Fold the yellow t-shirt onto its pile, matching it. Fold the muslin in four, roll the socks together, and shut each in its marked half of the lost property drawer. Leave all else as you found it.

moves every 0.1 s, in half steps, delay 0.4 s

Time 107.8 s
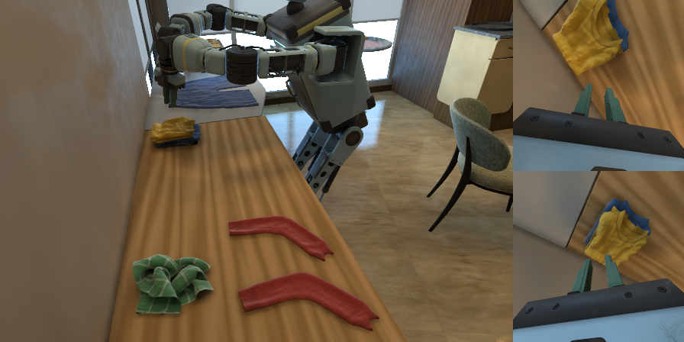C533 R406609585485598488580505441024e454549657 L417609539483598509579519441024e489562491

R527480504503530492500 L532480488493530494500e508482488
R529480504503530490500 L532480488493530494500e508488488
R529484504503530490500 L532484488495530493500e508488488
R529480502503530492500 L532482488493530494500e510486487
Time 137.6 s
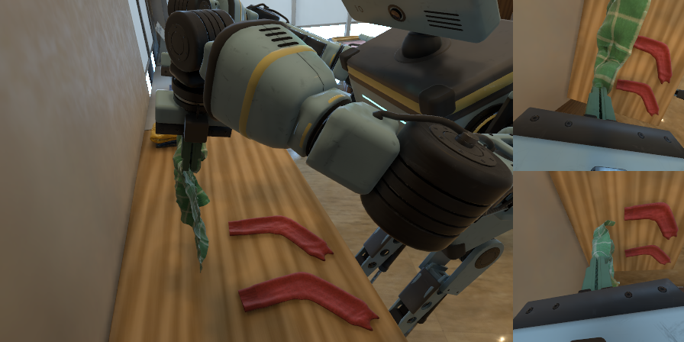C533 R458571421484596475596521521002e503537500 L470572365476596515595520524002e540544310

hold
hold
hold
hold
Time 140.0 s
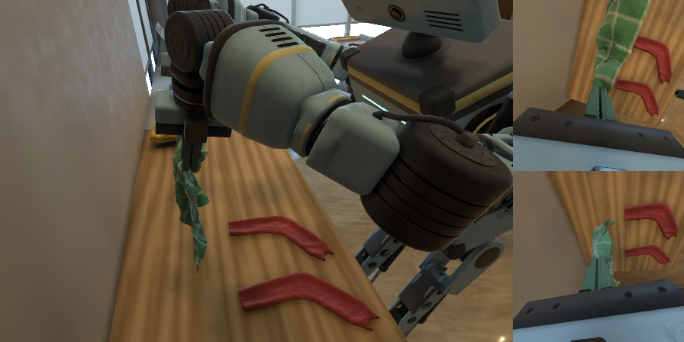C533 R458571421484596475596521521002e503538500 L470572365476596515595520524002e540544310

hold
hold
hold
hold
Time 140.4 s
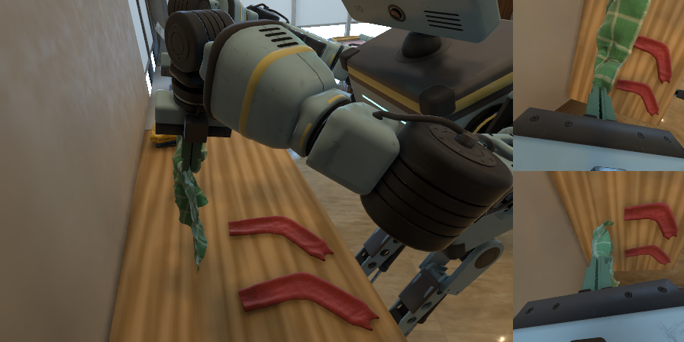C533 R458571421484596475596521521002e503538500 L470572365476596515595520524002e540544310

R499500503 L500500496
R498500507 L502500493
R497500510 L503500490
R497500510 L503500490
R497500510 L503500490
R499500509 L501500491
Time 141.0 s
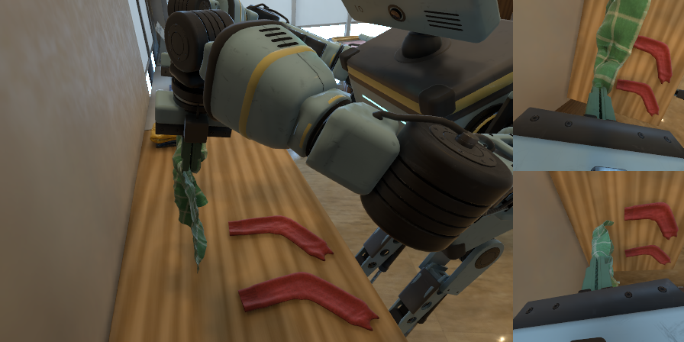C533 R458571421484596475596521521002e503538501 L470572364476596515595520524002e540544310

R499500509 L501500491
R499500509 L503498490
R497500510 L503498490
R497500508 L503500492
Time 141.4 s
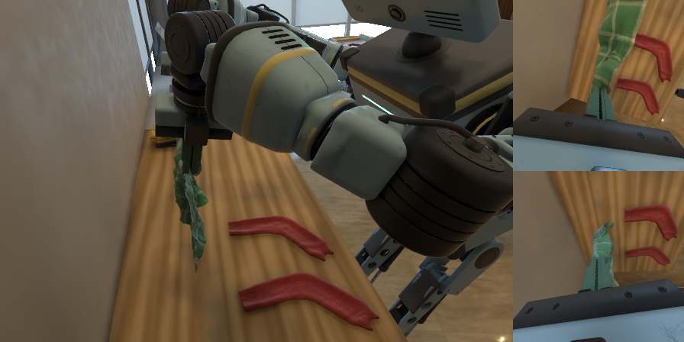C533 R457571423484595475596521521002e503538502 L471572362476596515595520524002e541545309

R497500510 L503500492
R497500510 L501500491
R497500510 L501500491
R497502510 L503500490
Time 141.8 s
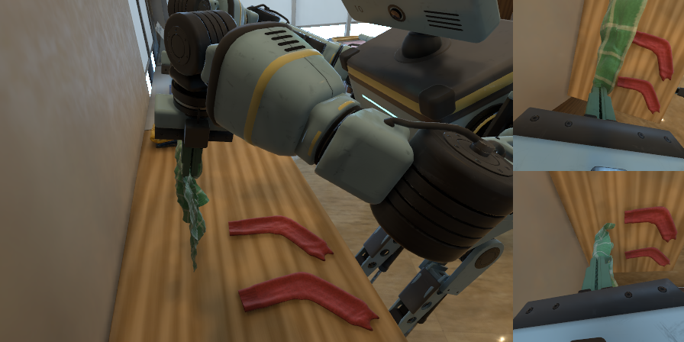C533 R457571425484595475596521521002e504538503 L471571360476596515595520524002e542545307

R501500497 L501500502
hold
hold
hold
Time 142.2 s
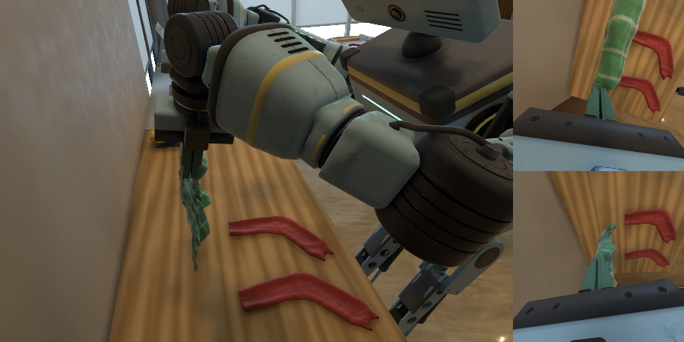C533 R456571427484595475596521521002e504539505 L472572359476596516595520524002e543545306

hold
hold
hold
hold
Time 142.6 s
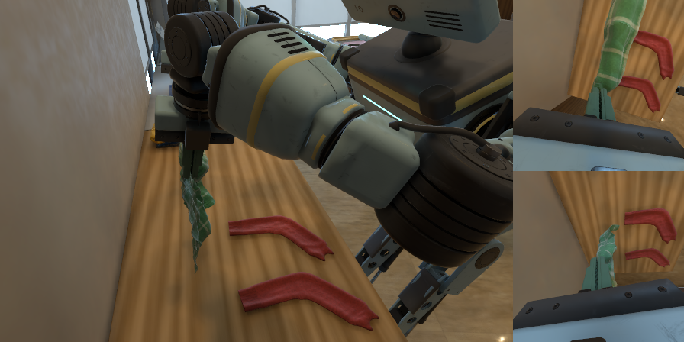C533 R457571426484596475596521521002e504539504 L472572359476596515595520524002e542545307

hold
hold
hold
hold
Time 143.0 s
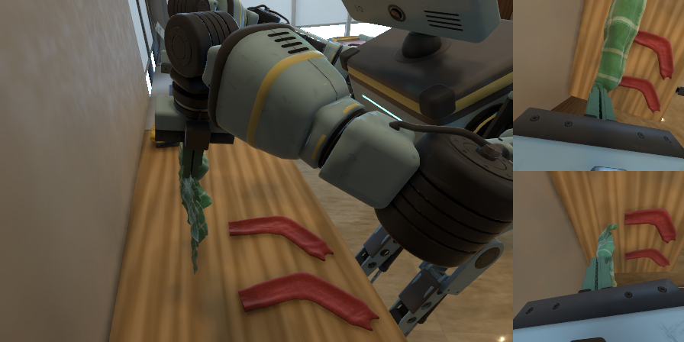C533 R457571426484595475596521521002e504539504 L472572359476596515595520524002e542545307

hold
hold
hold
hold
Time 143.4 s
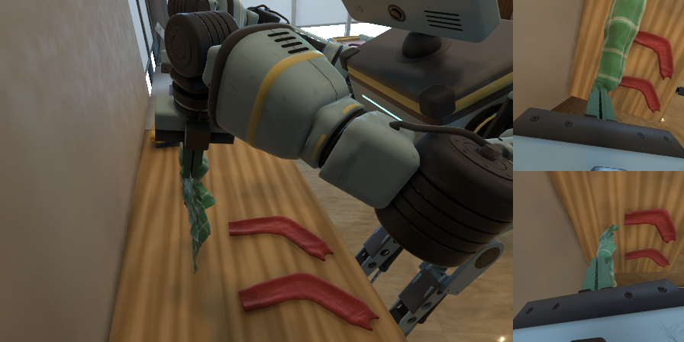C533 R457571426484595475596521521002e504539504 L472572359476596515595520524002e543545307

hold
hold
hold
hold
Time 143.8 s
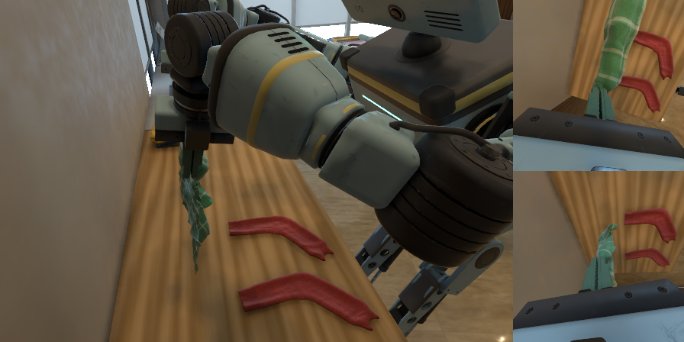C533 R457571426484595475596521521002e504539504 L472572359476596515595520524002e542545307

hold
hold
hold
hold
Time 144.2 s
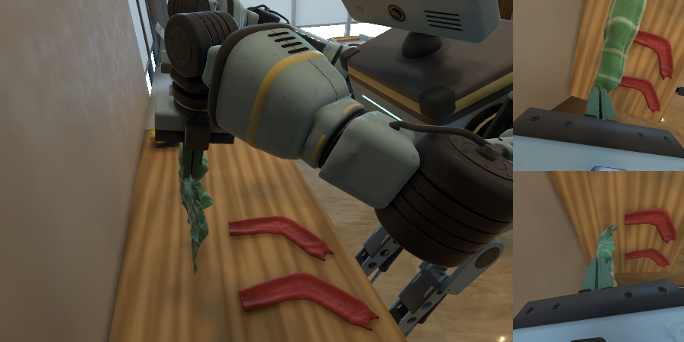C533 R457571426484595475596521521002e504539504 L472572359476596515595520524002e542545307

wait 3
B500499500
B500497500
B499494500
B498490500
B498486500
B498484500
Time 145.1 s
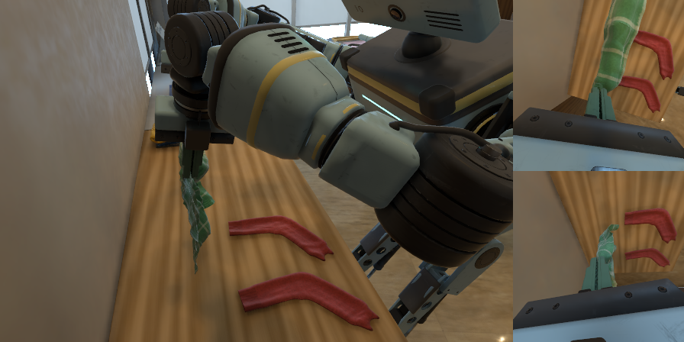C533 R457571426484596475596521521002e504539505 L472572359476596516595520524002e542545307

B498481500
B497478500
B497475501
B497473501
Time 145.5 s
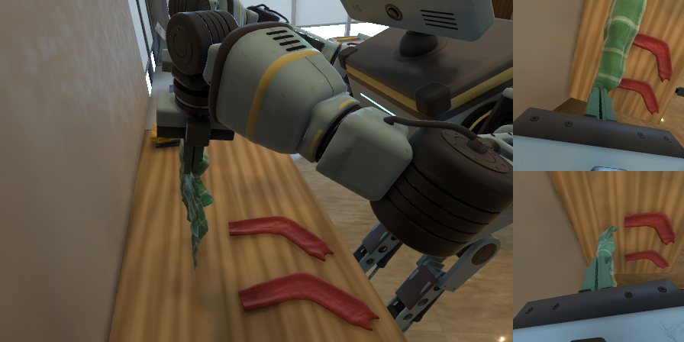C533 R456571431484596475596521521002e503539510 L472571364476596516595520524002e542545312

B496471500
B496469500
B496467500
B495465500
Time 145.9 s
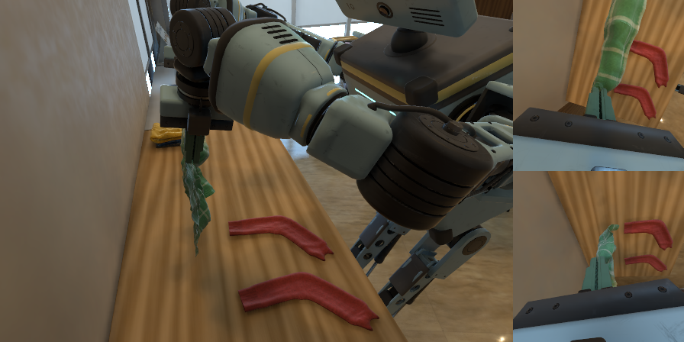C533 R455571439484596475596521521002e502539518 L471572372476596516595520524002e541545320

B495464500
R501500502 B495463501
B495462501
B495461500
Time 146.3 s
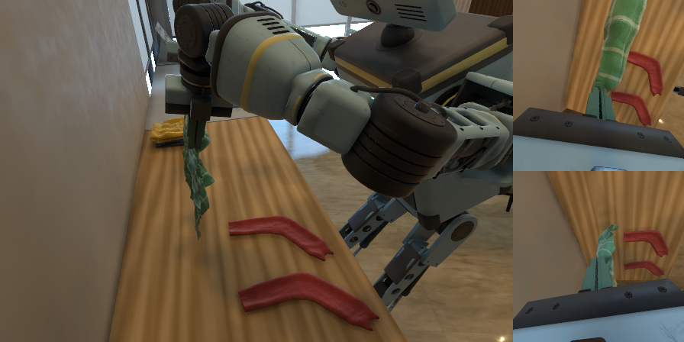C533 R454571453484596475596521521002e501539531 L469572386476596516595520524002e540545333

B495460500
B495461500
B495461500
B495462500
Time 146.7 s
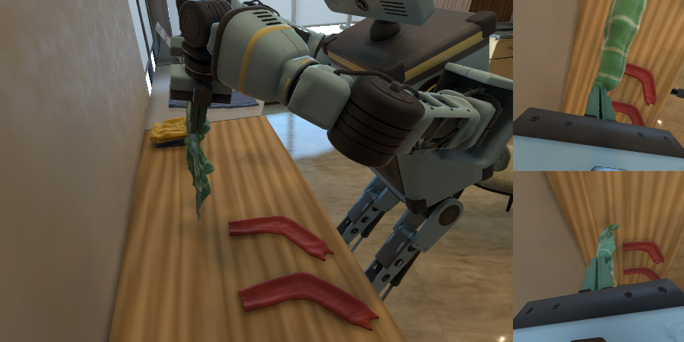C533 R452571471485596475596521521002e499539552 L467572404476596515595520524002e538545354

B495463501
B495464501
B495464500
B495466500
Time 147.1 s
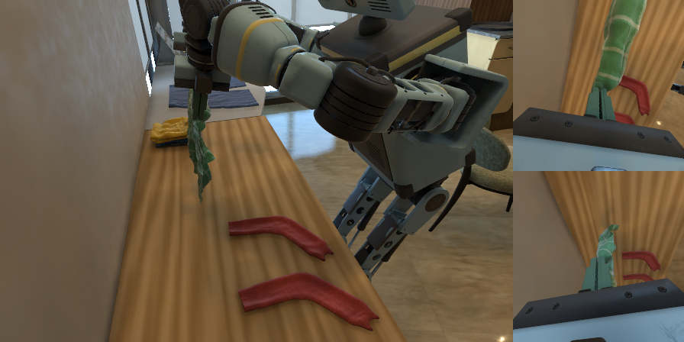C533 R450571489485595475596521521002e497539569 L466572421476596515595520524002e536545371

B496467500
L499500498 B496469500
B496472500
B497475500
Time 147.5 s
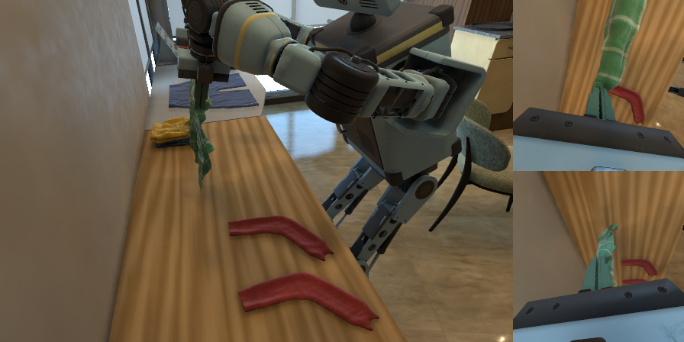C533 R449571502485595475595521521002e495539581 L464572435476596515595520524002e535545383

B497477501
B497480501
B498483500
B499486500
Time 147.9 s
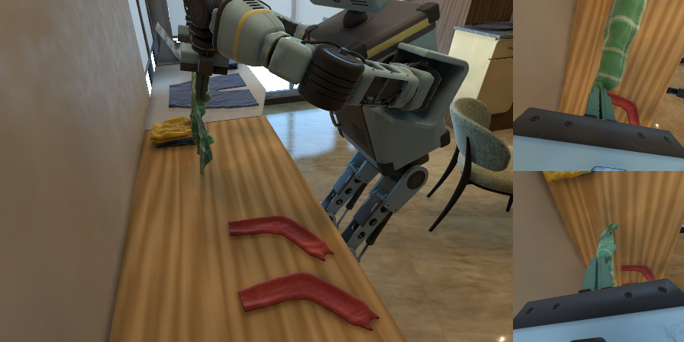C533 R447571516485595475595521521002e494539594 L463572449476596515595520524002e534545397

B499489500
B499492500
B499495500
hold
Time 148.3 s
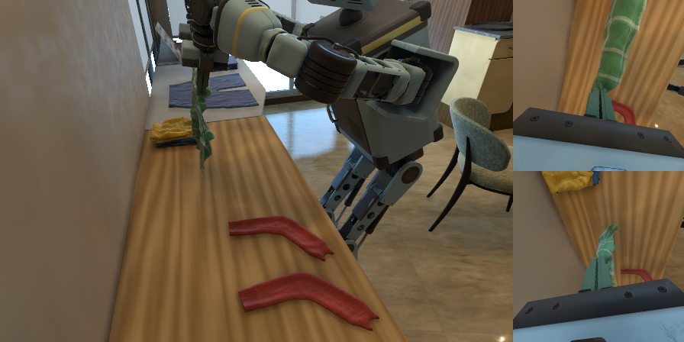C533 R446571526485595475595521521002e493539604 L462571459475596515595520524002e533545407

hold
hold
hold
hold
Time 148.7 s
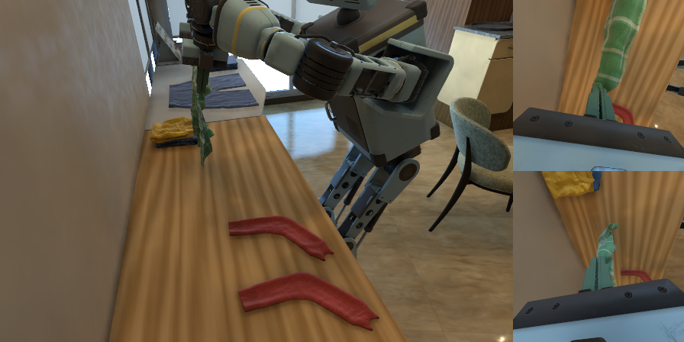C533 R446571529485595475595521521002e493539607 L461571462476596515595520524002e533545409

hold
hold
hold
hold
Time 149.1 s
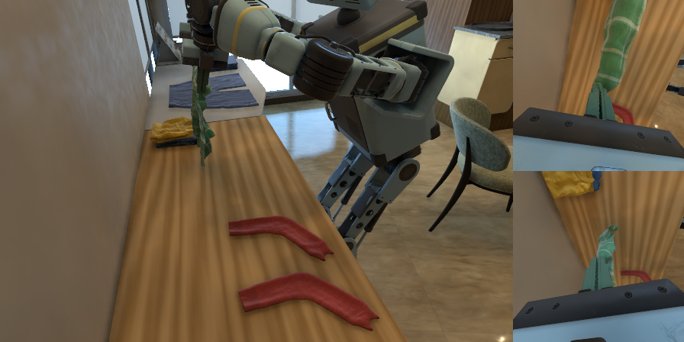C533 R446571528485596475595521521002e493539607 L461572461475596515595520525002e533545409

R502500499 L502500499
R516500496501500497500 L516500496499500498500
R531502490500500496500 L531502490500500496500
R549502483502500493500 L549502483502500493500
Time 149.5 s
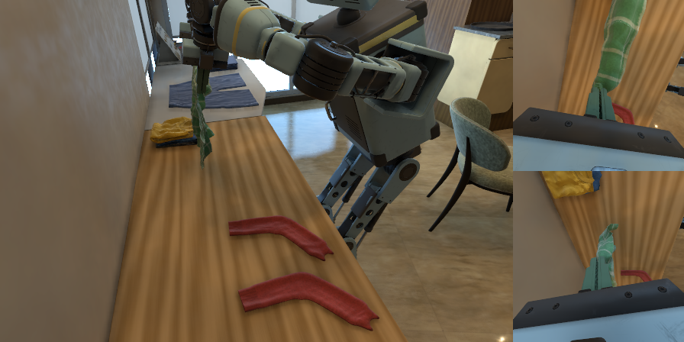C533 R446571529485595475595521521002e493539607 L461572461475596515595520525002e533545409

R565504479503500490500 L565504479503502490500
R571506479503498490500 L572504480503502490500
R573506482503498490500e505490502 L571506483503500490500
R572508487504500488500e504490500 L571508485502500488500
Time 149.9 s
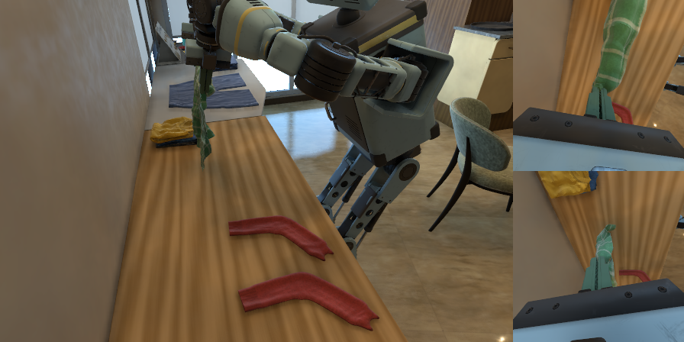C533 R450571527487596475596519521002e493539607 L466572460478596515595518525002e536546405

R572508487504500488500e504490499 L572508487504502488500
R573508489502498488500 L572508491504502488500
R572510493504498488500 L572512493501502487500
R573512499503500486500 L575512499501502487500
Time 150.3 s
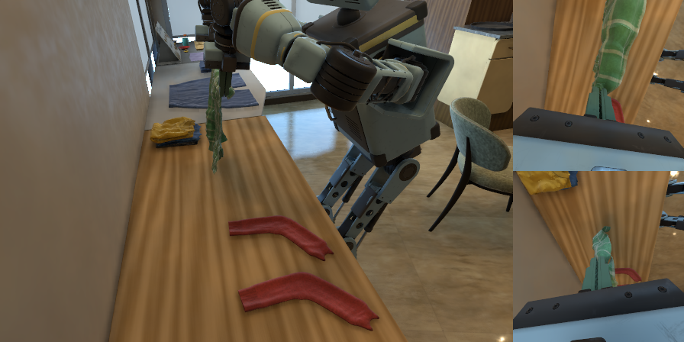C533 R464572523493597477597513522002e493538607 L479573456483597517596512524002e542547399

R572514504501500487500 L574512503504502488500e534504476
R572514508502498488500 L572512508503500490500e532502479
R572512513503498490500 L570512513503500490500e528502483
R570512515503500490500 L570514515503502490500
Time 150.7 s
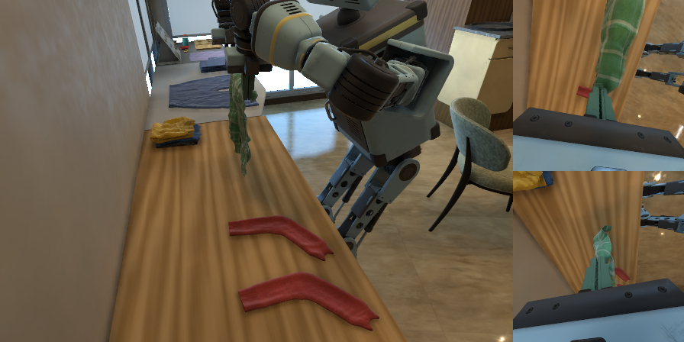C533 R482575521502598480597503523002e494536607 L497575454493598519597502523002e551550391

R571514517503500490500e507498519 L569516518503502490500
R569520518502498488500e507500519 L567520519502502488500
R564524520502498488500 L566524519504502488500
R544538515503498490500 L546538514503500490500
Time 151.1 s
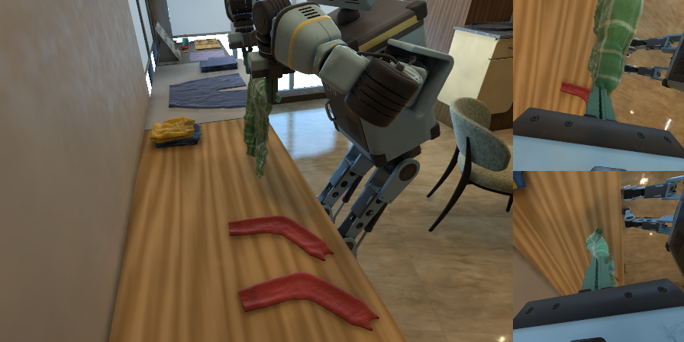C533 R498578523510598481597495523002e495537610 L513578456500598521597495522002e557550386

R524552508502498493500 L523554508502500493500
R503564501 L501566502
R487568499501502502500 L486568497499500503500e504524494
R477568496498502507500 L476568494498500507500
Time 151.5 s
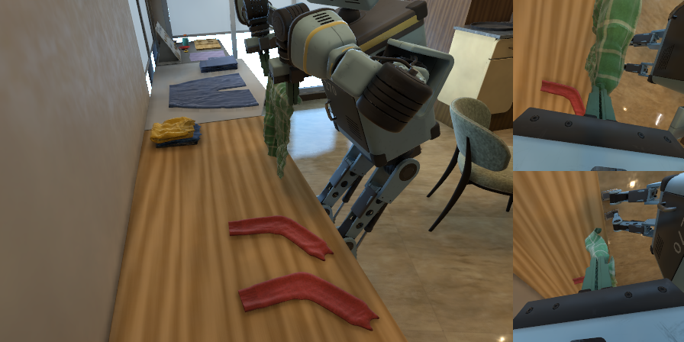C533 R511582527517597482596488524002e496537613 L526582460507597523597488521002e560552385

R472564494497500510500e491524499 L471564492497500510500
R462562491497500510500e491520495 L464562490497498510500
R457558489497502510500 L457558489497498510500
R453556490497502510500 L453556489497500510500
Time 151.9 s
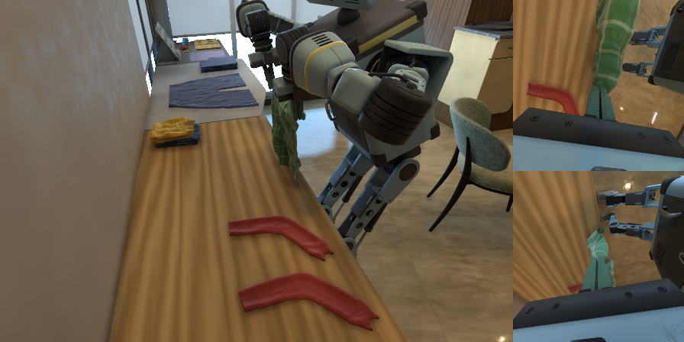C533 R512597527518597483596486524002e493545614 L527597460509597523597486521002e561559383

R451552489497500510500 L450552487497500510500
R451552489499500509500 L450552487497498510500
R448552488499502509500 L448552488497498510500
R448550488497502510500 L448548488497498510500e488514507
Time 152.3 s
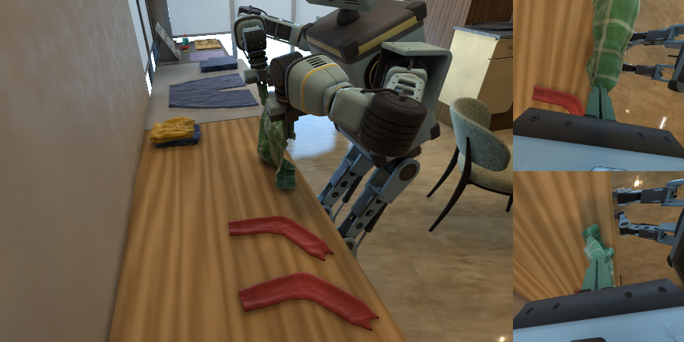C533 R503610525511598481597493523002e491551612 L519611458502598522597493522002e560565383

R446548489497500510500 L447548486497500510500
R446546489497502510500 L445546487497500510500
R445546487497502510500 L445546487499498509500
R443542486497500510500e493516483 L443542486498498512500
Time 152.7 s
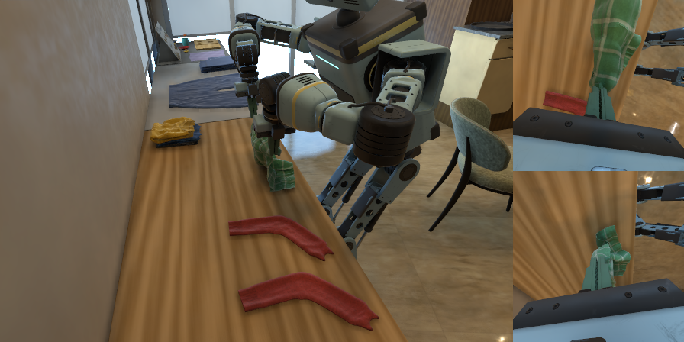C533 R494620523506598480597499523002e489556611 L509620456496598520597499523002e558569384

R441542487497500510500 L443544486497498510500
R441540487498502512500 L441542487497500510500
R441542487498502512500 L440540485497500510500
R437538486498502512500 L438536485498498512500
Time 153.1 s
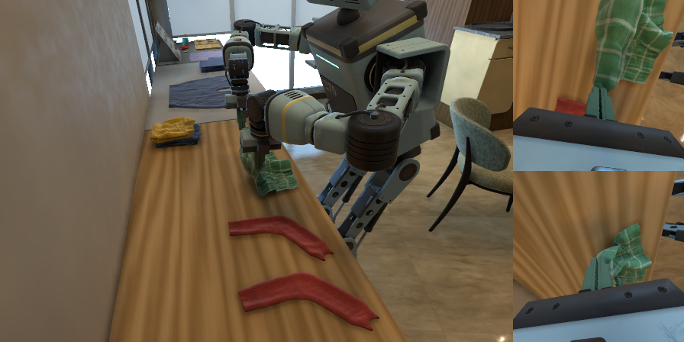C533 R482630520499598478597506522002e488561608 L497631454490598519597506523002e554573386

R437534486497502510500 L438534485498498512500
R438532485497502510500e494516479 L438532485498498512500
R436532484498500512500e493516472 L436530484497498510500e474512521
R434530485498500512500e495520472 L436530484497500510500e473510524
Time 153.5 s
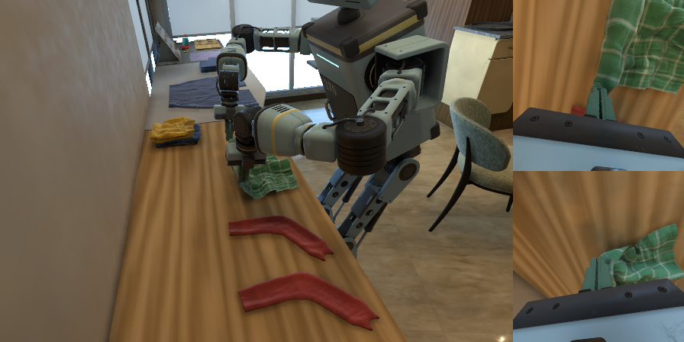C533 R469639517492597477597513521002e486566603 L484640450483597517596513523002e550578390

R434528485497502510500e497520471 L431526484496500512500
R434526485498502512500e497522471 L433528483496498512500
R432522486496502512500e496522469 L433522483498498512500
R432520486497502510500e497522465 L433520483497498510500
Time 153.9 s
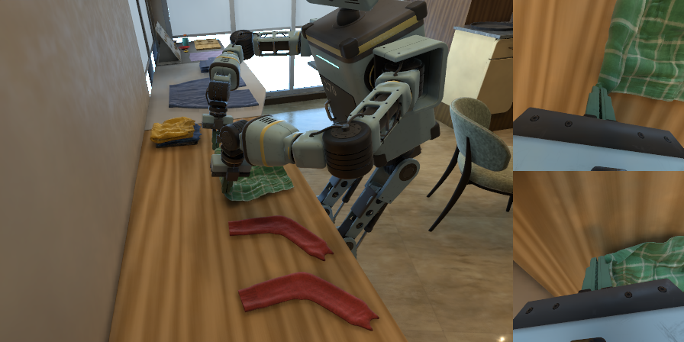C533 R453648513484595475595522521002e485571596 L469648447475596515595521525002e544582395

R432516486499500509500e500520461 L434516485497498510500
R445514487498500507500e499518466 L447514486
R462506491498502505500 L461506489498500505500
R479502495 L481502495
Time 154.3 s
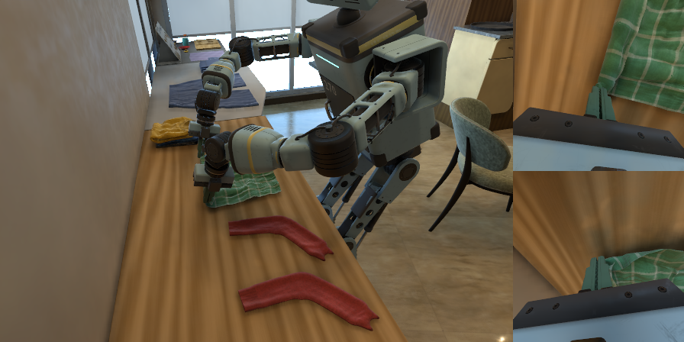C533 R440653510477594474594528519002e484575591 L456653444468594514593528525002e539585400

R493498498499500503500 L493498498
hold
hold
hold
